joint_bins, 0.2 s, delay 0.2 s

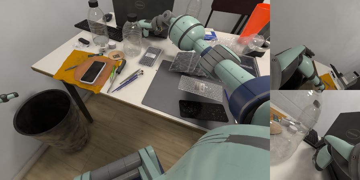R joints 64 35 -44 50 88 -46 -43, 780 -311 19, 34 17 -93, 77 52 38, 32, tips 23 45 81, 21 101 126, 5 83 114, -10 40 67. L joints -7 18 14 145 24 -56 86, 480 255 121, 71 -68 -20, -69 -72 -1, 96, tips 15 12 123, 21 -106 124, 4 -106 125, -13 -107 122. Torso joints 216. Camera 117 -28 406, 59 -24 -77, -37 -93 0

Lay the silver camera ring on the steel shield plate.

130 121 129 117 129 129 121 96 128 128 128 128 128 128 128 130 130 128 128 128 128 128 128 128 128 128 128 255 128 128 128 128 128 128 128 128 128 128 128 128 128
